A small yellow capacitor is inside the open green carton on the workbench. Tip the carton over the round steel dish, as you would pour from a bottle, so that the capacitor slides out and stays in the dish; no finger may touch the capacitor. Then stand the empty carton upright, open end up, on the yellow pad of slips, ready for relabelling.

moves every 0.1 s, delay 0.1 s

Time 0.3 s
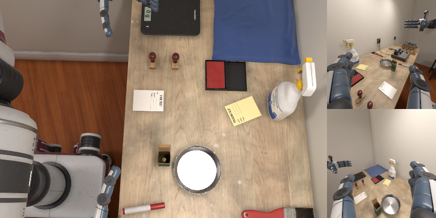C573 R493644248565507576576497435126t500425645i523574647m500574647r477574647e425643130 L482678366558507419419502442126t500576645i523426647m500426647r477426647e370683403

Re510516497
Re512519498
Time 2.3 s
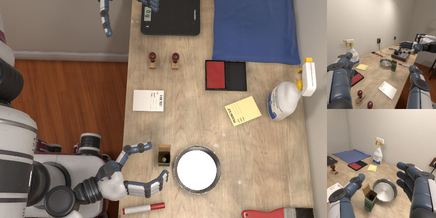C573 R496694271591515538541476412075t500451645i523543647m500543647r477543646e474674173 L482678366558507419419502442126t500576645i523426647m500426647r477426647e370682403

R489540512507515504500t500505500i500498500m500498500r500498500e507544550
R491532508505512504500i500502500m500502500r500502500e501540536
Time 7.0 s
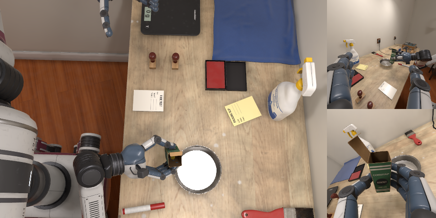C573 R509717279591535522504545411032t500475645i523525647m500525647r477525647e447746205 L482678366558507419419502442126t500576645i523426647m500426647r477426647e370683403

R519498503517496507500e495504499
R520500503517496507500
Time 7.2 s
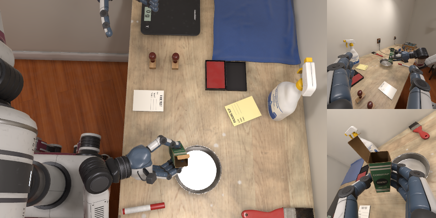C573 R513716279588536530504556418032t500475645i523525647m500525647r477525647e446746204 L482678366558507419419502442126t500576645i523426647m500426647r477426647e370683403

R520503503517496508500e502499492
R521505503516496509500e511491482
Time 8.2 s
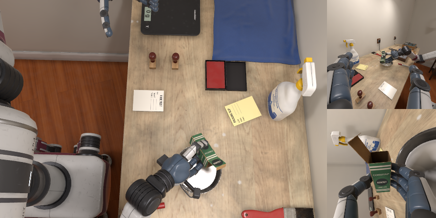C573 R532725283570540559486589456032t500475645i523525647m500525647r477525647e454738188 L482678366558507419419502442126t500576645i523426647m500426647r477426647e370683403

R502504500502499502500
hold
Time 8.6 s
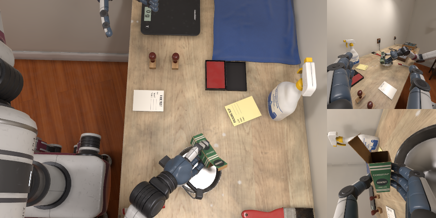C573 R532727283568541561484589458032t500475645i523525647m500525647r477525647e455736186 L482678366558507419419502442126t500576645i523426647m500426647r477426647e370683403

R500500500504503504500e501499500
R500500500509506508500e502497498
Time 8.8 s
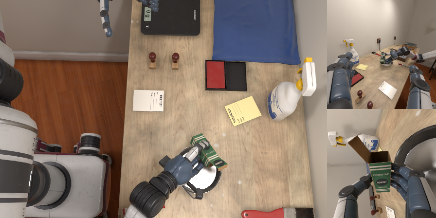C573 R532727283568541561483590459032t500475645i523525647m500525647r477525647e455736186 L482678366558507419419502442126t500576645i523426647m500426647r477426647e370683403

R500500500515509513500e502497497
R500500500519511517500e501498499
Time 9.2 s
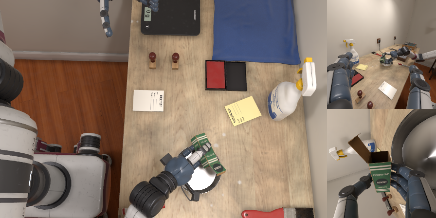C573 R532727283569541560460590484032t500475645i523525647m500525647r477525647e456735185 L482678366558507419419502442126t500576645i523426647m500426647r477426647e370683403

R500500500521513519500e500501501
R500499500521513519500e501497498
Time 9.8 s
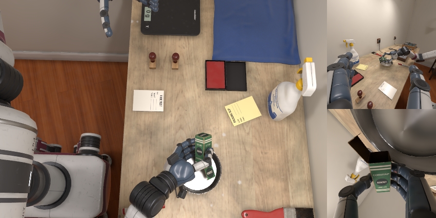C573 R532727283568541560430561538032t500475645i523525647m500525647r477525647e456735185 L482678366558507419419502442126t500576645i523426647m500426647r477426647e370683403

R500500500512507510500
R500499500508505507500
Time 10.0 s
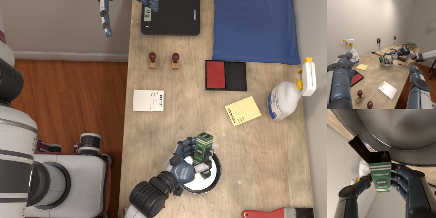C573 R532727283568541561428550548032t500475645i523525647m500525647r477525647e456735185 L482678366558507419419502442126t500576645i523426647m500426647r477426647e370683403

R499500500504503504500
hold
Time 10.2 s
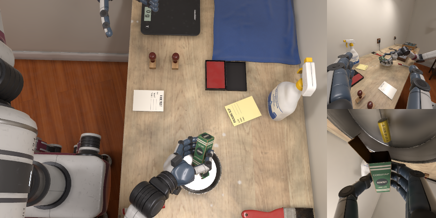C573 R532727283569541560427544553032t500475645i523525647m500525647r477525647e455736186 L482678366558507419419502442126t500576645i523426647m500426647r477426647e370683403

hold
hold
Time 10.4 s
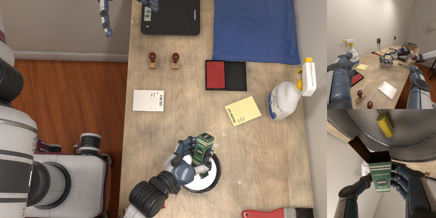C573 R532727283569541560428543554032t500475645i523525647m500525647r477525647e455737186 L482678366558507419419502442126t500576645i523426647m500426647r477426647e370683403

hold
hold
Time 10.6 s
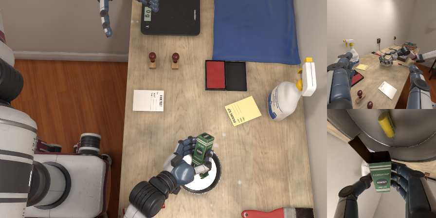C573 R532727283569541560428543554032t500475645i523525647m500525647r477525647e455737186 L482678366558507419419502442126t500576645i523426647m500426647r477426647e370683403

R500500500499499499500
R500500500494496495500
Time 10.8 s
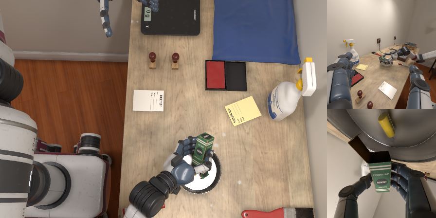C573 R532727283569541560427543553032t500475645i523525647m500525647r477525647e455737186 L482678366558507419419502442126t500576645i523426647m500426647r477426647e370683403

R500500500488493490500
R500500500481489483500
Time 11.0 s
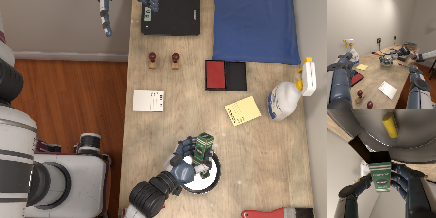C573 R532727283569541560428550548032t500475645i523525647m500525647r477525647e456736185 L482678366558507419419502442126t500576645i523426647m500426647r477426647e370683403

R500500500475485478500
R500500500472483475500
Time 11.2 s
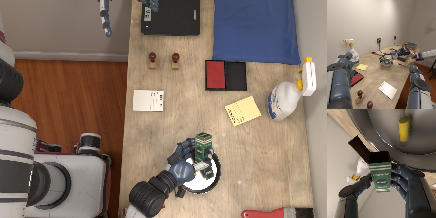C573 R532727283569541560433566532032t500475645i523525647m500525647r477525647e458732183 L482678366558507419419502442126t500576645i523426647m500426647r477426647e370683403

R500500500472483475500
R500500500472483476500
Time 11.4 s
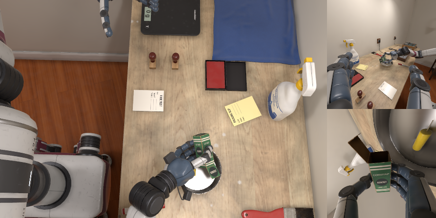C573 R532727283569540560444583509032t500475645i523525647m500525647r477525647e461726179 L482678366558507419419502442126t500576645i523426647m500426647r477426647e370683403

R500500500472483476500
R500500500475485478500
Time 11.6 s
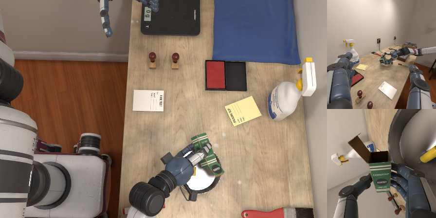C573 R532727283569541560460590484032t500475645i523525647m500525647r477525647e464720176 L482678366558507419419502442126t500576645i523426647m500426647r477426647e370683403

R501500500479487482500
R507497506483490485500
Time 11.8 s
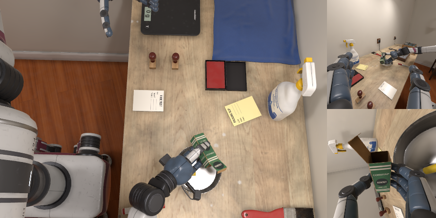C573 R532727283569540560478591465032t500475645i523525647m500525647r477525647e466714174 L482678366558507419419502442126t500576645i523426647m500426647r477426647e370683403

R513494512487492487500
R517494516488493488500
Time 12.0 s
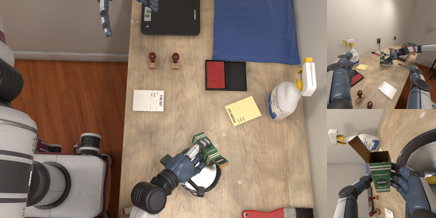C573 R534726285569540560490588453032t500475645i523525647m500525647r477525647e468710174 L482678366558507419419502442126t500576645i523426647m500426647r477426647e370683403

R519495518488494488500
R521495520488494488500e510486523
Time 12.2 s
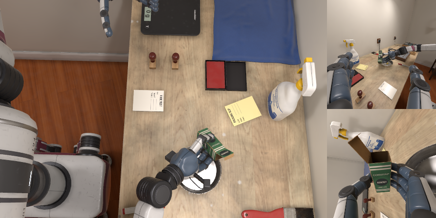C573 R538725288570539560500583445032t500475645i523525647m500525647r477525647e471706177 L482678366558507419419502442126t500576645i523426647m500426647r477426647e370683403

R522496521488493488500
R522497521488493488500
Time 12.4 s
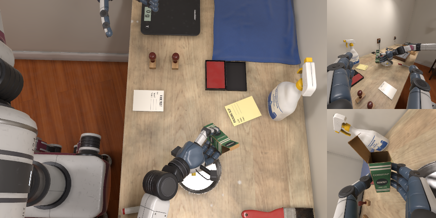C573 R543724293570538560511578438032t500475645i523525647m500525647r477525647e473702182 L482678366558507419419502442126t500576645i523426647m500426647r477426647e370683403

R522498521488494488500
R522499521488494487500
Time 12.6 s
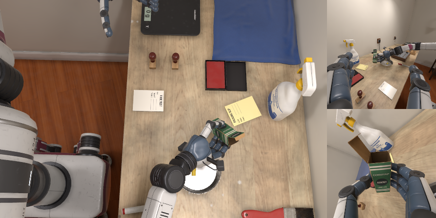C573 R548723297571537560521570432032t500475645i523525647m500525647r477525647e475699188 L482678366558507419419502442126t500576645i523426647m500426647r477426647e370683403

R522500521488493487500
R520502519488493488500
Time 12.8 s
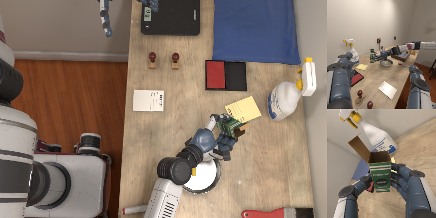C573 R553723302571536560531561427032t500475645i523525647m500525647r477525647e477695194 L482678366558507419419502442126t500576645i523426647m500426647r477426647e370683403

R519502518488494488500t500507499
R518503517488494488500
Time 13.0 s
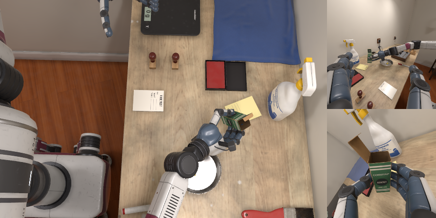C573 R557724306571535561540551424032t500475645i523525647m500525647r477525647e478692200 L482678366558507419419502442126t500576645i523426647m500426647r477426647e370683403

R516505516488494488500
R514507513488494488500
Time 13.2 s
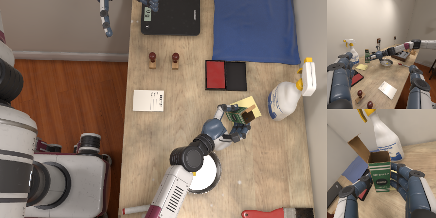C573 R561724310572534561547540422032t500475645i523524647m500525647r477525647e478690206 L482678366558507419419502442126t500576645i523426647m500426647r477426647e370683403

R512508512488494488500
R511510510488493487500
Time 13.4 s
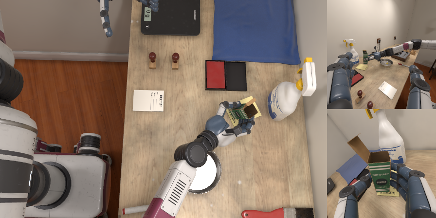C573 R564726312572533561554528421032t500475645i523524647m500525647r477525647e477689212 L482678366558507419419502442126t500576645i523426647m500426647r477426647e370683403

R509513508488494488500
R506515506490495490500
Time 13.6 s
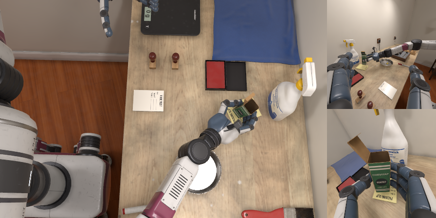C573 R566728314572532562561516422032t500475645i523524647m500524647r477525647e476689217 L482678366558507419419502442126t500576645i523426647m500426647r477426647e370683403

R503516504492496492500
R502517501495497495500
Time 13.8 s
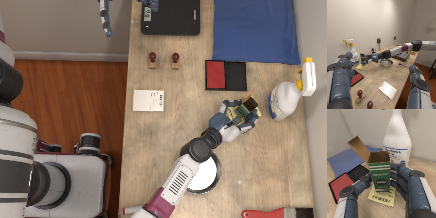C573 R567731316572531562564506423032t500475645i523524647m500524647r477525647e475691221 L482678366558507419419502442126t500576645i523426647m500426647r477426647e370683403

R501515501497499497500
R500512500
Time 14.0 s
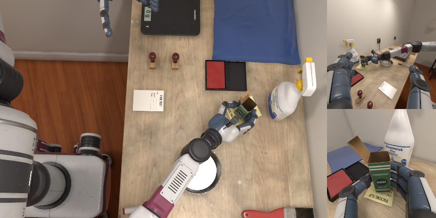C573 R568735316571531563566501425032t500475645i523524647m500524647r477525647e475694223 L482678366558507419419502442126t500576645i523426647m500426647r477426647e370683403

R500508500
hold
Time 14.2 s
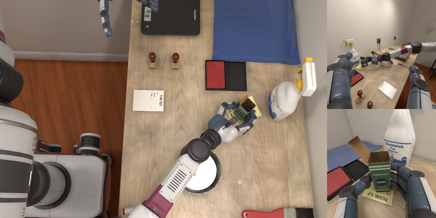C573 R568737316572531562565500424032t500475645i523524647m500524647r477525647e474696224 L482678366558507419419502442126t500576645i523426647m500426647r477426647e370683403

hold
hold
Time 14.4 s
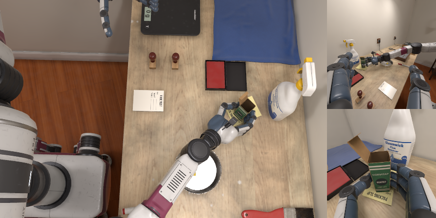C573 R568737316572531562565500424032t500475645i523524647m500524647r477525647e474697224 L482678366558507419419502442126t500576645i523426647m500426647r477426647e370683403

Rt500504499i500498499m500498499r500498499
Rt500499500i500499500m500499500r500499500
Rt500498500i500502500m500502500r500502500
Rt500497500i500503500m500503500r500503500
Rt500496500i500504500m500504500r500504500
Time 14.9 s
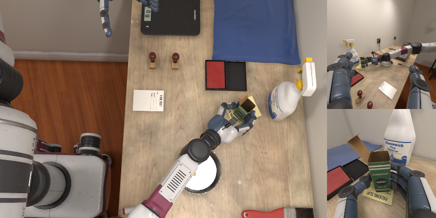C573 R568737316572531562565500424034t500473645i523525647m500525647r477525647e474697224 L482678366558507419419502442126t500576645i523426647m500426647r477426647e370683403

Rt500494500i500505500m500505500r500505500
Rt500496500m500503500r500503500
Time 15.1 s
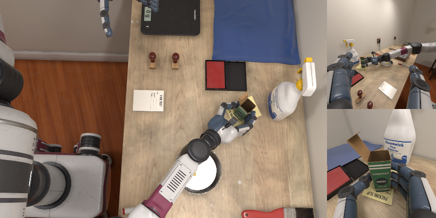C573 R568738316572531562565500424038t500472645i523527647m500527647r477527647e474697224 L482678366558507419419502442126t500576645i523426647m500426647r477426647e370683403

Ri500502500m500502500
hold
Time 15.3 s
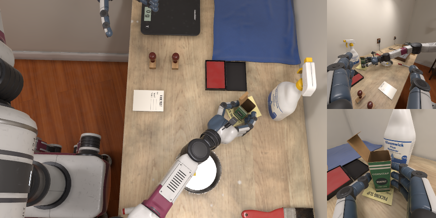C573 R568738316572531562565500424044t500468645i523530647m500530647r477530647e474697224 L482678366558507419419502442126t500576645i523426647m500426647r477426647e370683403

hold
R498498499t500492500i500508500m500508500r500508500
R495495496500499500500t500484500i500516500m500516500r500516500
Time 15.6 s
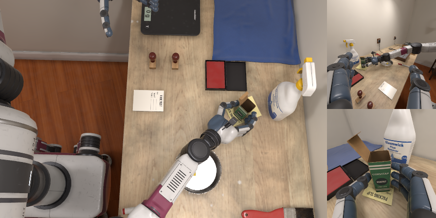C573 R568737316572531562565500424044t500468645i523530647m500530647r477530647e474697224 L482678366558507419419502442126t500576645i523426647m500426647r477426647e370683403

R491489492t500481500i500519500m500519500r500520500
R487483488r500515500
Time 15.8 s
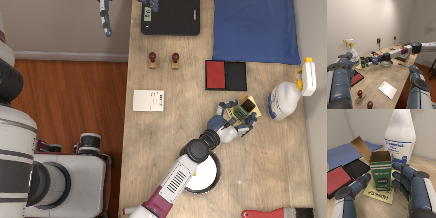C573 R567737315572531562566500425055t500463646i523536647m500536647r477536647e474696222 L482678366558507419419502442126t500576645i523426647m500426647r477426647e370683403

R482476484
R478468480t500495499
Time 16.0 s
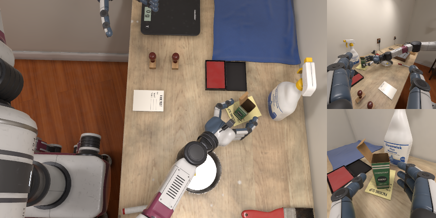C573 R564733313572531562566500425077t500452646i523547647m500547647r477548647e476693215 L482678366558507419419502442126t500576645i523426647m500426647r477426647e370683403

R475463477e505472457
R475461477i500501500m500501500
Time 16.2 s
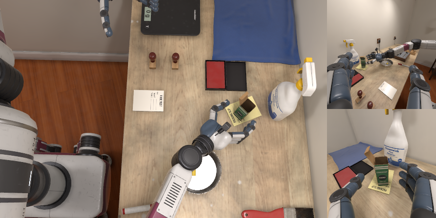C573 R559726309572531562566500424083t500449645i523550647m500549647r477550647e478688206 L482678366558507419419502442126t500576645i523426647m500426647r477426647e370683403

R478464481
R484472486
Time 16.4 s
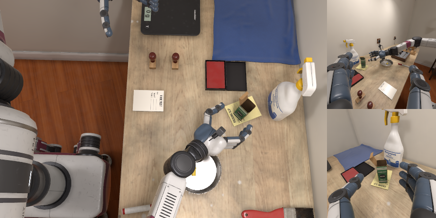C573 R554718304572531562566500425084t500448645i523550647m500550647r477550647e478682198 L482678366558507419419502442126t500576645i523426647m500426647r477426647e370683403

R490482491
hold
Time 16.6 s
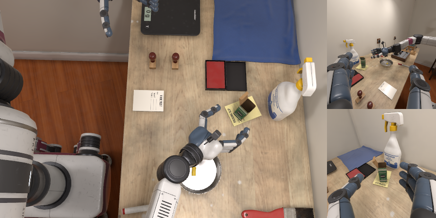C573 R550712301572531563566500425084t500448645i523550647m500550647r477550647e478676193 L482678366558507419419502442126t500576645i523426647m500426647r477426647e370683404

hold
hold
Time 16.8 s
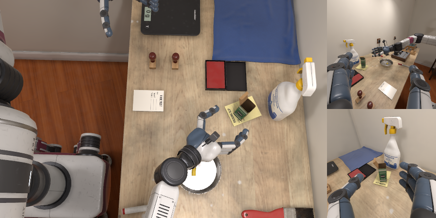C573 R549710299572531563566500425085t500448645i523550647m500550647r477550647e478674191 L482678366558507419419502442126t500576645i523426647m500426647r477426647e370683403

R500500500
hold
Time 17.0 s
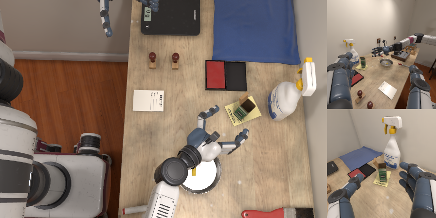C573 R549710300571531563566500425085t500448645i523550647m500550647r477550647e478674191 L482678366558507419419502442126t500576645i523426647m500426647r477426647e370683403

hold
hold
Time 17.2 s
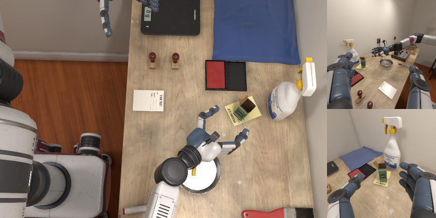C573 R549710299571531563566500425085t500448645i523550647m500550647r477550647e478674191 L482678366558507419419502442126t500576645i523426647m500426647r477426647e370683403

hold
hold
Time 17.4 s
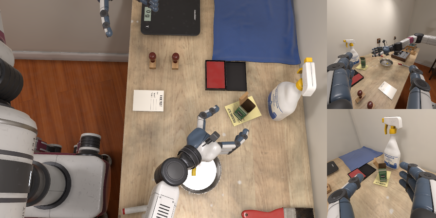C573 R549710299571531563566500425085t500448645i523550647m500550647r477550647e478674191 L482678366558507419419502442126t500576645i523426647m500426647r477426647e370683403

hold
hold
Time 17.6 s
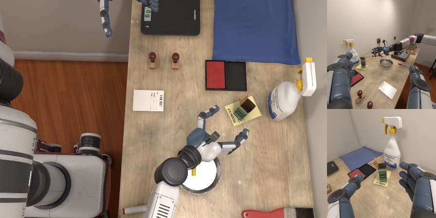C573 R549710299571531563566500425085t500448645i523550647m500550647r477550647e478674191 L482678366558507419419502442126t500576645i523426647m500426647r477426647e370683403

done
